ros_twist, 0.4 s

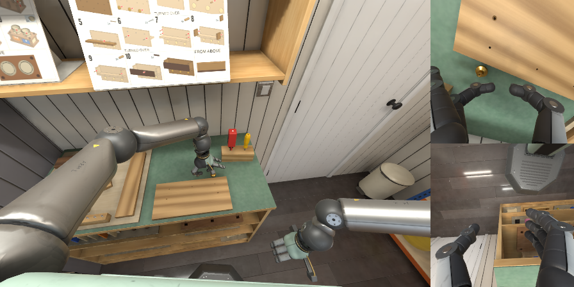R 256 -282 903, -1 0 -100, -18 98 0, 83, tips 0 -51 145, 23 50 147, 0 50 146, -23 50 147. L 580 75 934, 0 0 -100, -49 87 0, 22, tips 0 21 129, 23 -102 129, 0 -19 131, -23 -103 129. Base. Head 2 47. Camera 134 0 1641, 68 3 -73, 4 -100 0

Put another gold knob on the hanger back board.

right_twist: {linear: {x: 0.001, y: 0.002, z: 0.000}, angular: {x: 0.00, y: 0.00, z: 0.00}}
right_gripper: {position: 0.083}
right_thumb: {thumb_x: 0.000, thumb_y: 0.000, thumb_z: 0.000}
right_index: {index_x: 0.000, index_y: 0.000, index_z: 0.000}
right_middle: {middle_x: 0.000, middle_y: 0.000, middle_z: 0.000}
right_ring: {ring_x: 0.000, ring_y: 0.000, ring_z: 0.000}
left_twist: {linear: {x: 0.000, y: 0.002, z: -0.001}, angular: {x: 0.00, y: 0.00, z: 0.00}}
left_gripper: {position: 0.022}
left_thumb: {thumb_x: 0.000, thumb_y: 0.000, thumb_z: 0.000}
left_index: {index_x: 0.000, index_y: 0.000, index_z: 0.000}
left_middle: {middle_x: 0.000, middle_y: 0.000, middle_z: 0.000}
left_ring: {ring_x: 0.000, ring_y: 0.000, ring_z: 0.000}
cmd_vel: {linear: {x: 0.007, y: -0.017}, angular: {z: 0.255}}
head: {pan: 0.00, tilt: 0.00}
